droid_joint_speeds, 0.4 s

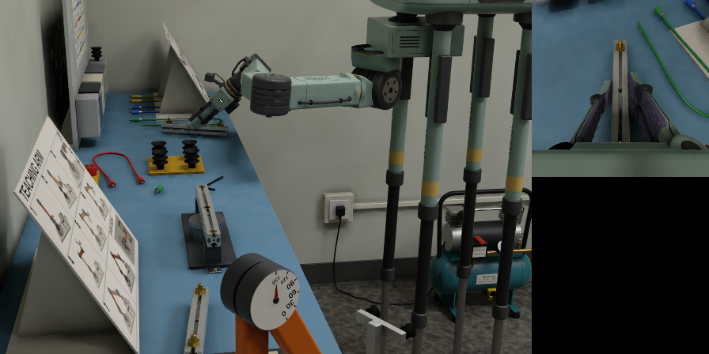R joints -36 94 88 133 132 79 -82, 692 -247 888, 68 -27 -68, -36 -93 0, 25. Torso joints 615. Base. Camera 827 1962 1452, -15 -94 -32, -99 15 1

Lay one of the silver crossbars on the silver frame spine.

[0.00, 0.07, -0.14, -0.01, -0.16, 0.03, 0.05, 0.89, 0.001, 0.000, 0.000, 0.000]
